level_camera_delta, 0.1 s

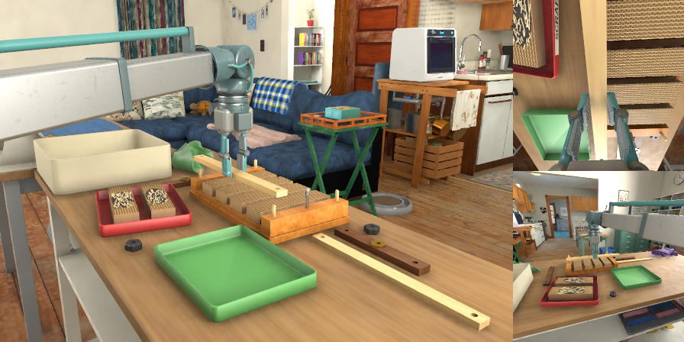R -49 263 956, 0 100 -1, 83 0 55, 25. Camera 1179, 0 27 96, 100 0 0

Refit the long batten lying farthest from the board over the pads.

R494514507501500500494
